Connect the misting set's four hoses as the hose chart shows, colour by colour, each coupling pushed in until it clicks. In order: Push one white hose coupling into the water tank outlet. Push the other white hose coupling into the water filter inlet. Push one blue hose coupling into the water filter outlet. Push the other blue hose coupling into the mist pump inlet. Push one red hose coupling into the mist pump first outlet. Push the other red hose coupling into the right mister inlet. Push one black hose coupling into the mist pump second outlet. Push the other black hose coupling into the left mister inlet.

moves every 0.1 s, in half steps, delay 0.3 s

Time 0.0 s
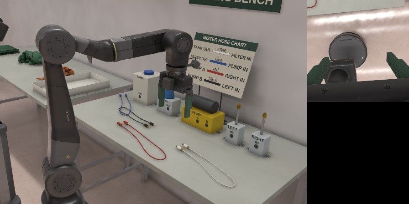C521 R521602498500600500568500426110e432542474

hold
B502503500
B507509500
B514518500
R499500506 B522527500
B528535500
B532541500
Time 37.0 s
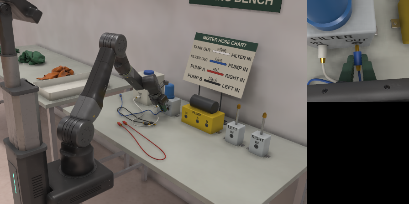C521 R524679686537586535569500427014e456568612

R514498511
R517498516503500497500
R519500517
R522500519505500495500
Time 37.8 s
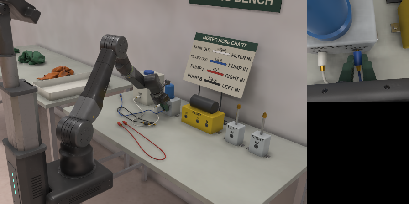C521 R526679688537586534568499427014e458571615

R519500517
R512500511505498495500
R505498505505498497500
R500498500503498497500
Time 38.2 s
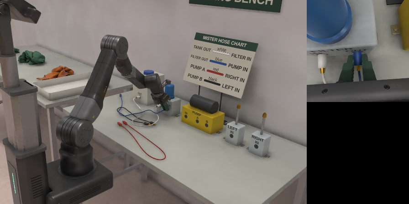C521 R527679688537587534568500427014e459571615

R497498495
R497498495
R497498495
hold
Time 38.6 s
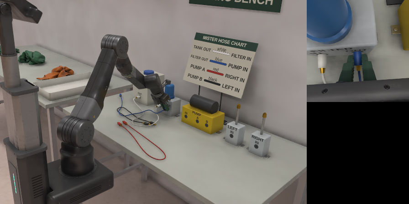C521 R527679688538586534568499427014e458570615

hold
R498498498
hold
hold
hold
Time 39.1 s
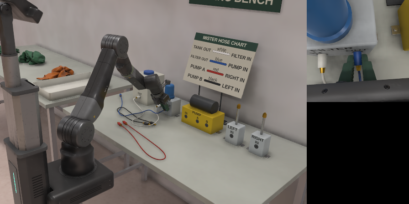C521 R527679688538586535568499427014e458570614

R498498498
hold
hold
hold
R498498498500500500514
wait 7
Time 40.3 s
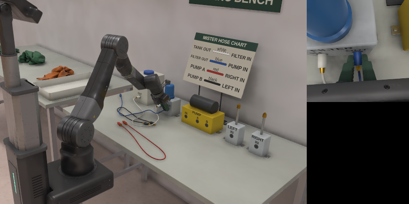C521 R527679688538586535568499427014e458570614

R498496498
R492484492
R480470487
R466460488500498502500
R449458497500494502500
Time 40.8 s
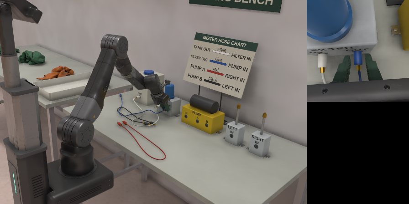C521 R526679688538586535568499427028e458570614

R427464516500486500500
R408474535500476500500
R405484550500470500500
R409492559500470500500
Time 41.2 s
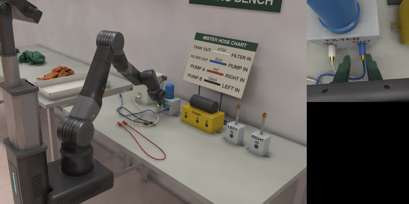C521 R521673686537586535569500428028e453564609

R413496567500470502500
R415498569500468502500
R418498572500468500500
R420496574500470500500
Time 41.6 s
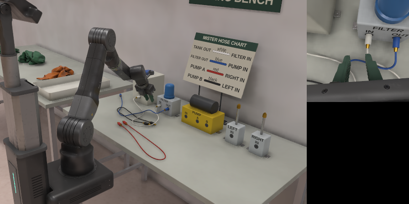C521 R502668695530586541581499442028e444562610

R423498577500470502500
R425498579500468502500
R429498580502468500500
R431498581502470500500
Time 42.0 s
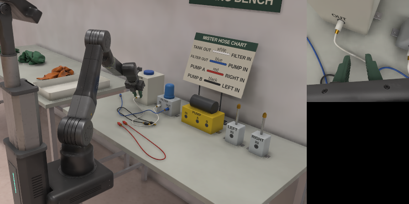C521 R481668714518586547594499465028e438566616

R434500584500470500500
R439502587500468500500
R447508591500470502500
R454514588502472502500
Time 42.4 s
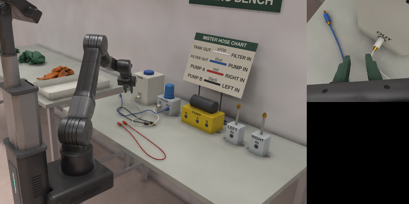C521 R465668732507586550599499488028e434573626

R468520569502480500500
R481522547502490500500
R492520527
R497516514
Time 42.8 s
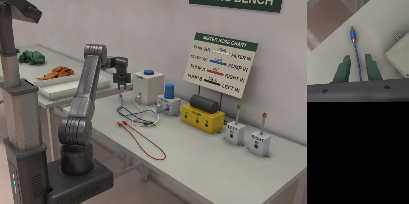C521 R453671752495587549599500511028e432588639

R499506506
hold
hold
hold
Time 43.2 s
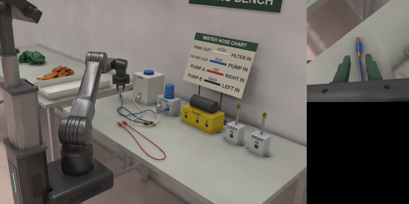C521 R451675760492587549599500515028e431598645

hold
hold
R501496496
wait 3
R499514506
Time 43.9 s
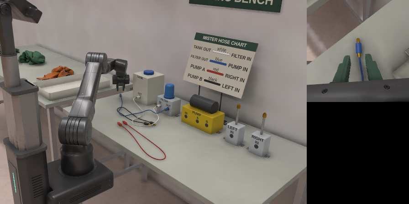C521 R451676760492587550599500515028e431598645

R498530516
R497542522500502500500
R497542522
R498536520
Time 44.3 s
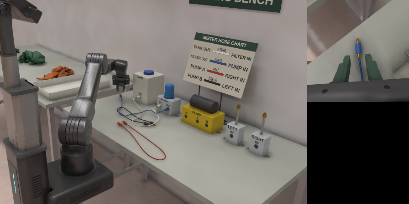C521 R450678761492587549599500515028e431599646

R499526514500500498500
R498514508
R497504503500500500472
R500500500
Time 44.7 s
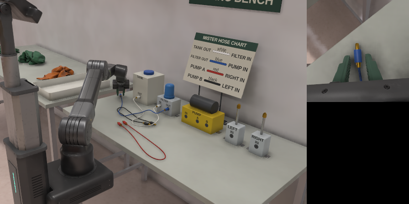C521 R450687767493587549599500514028e431610650

hold
hold
hold
hold
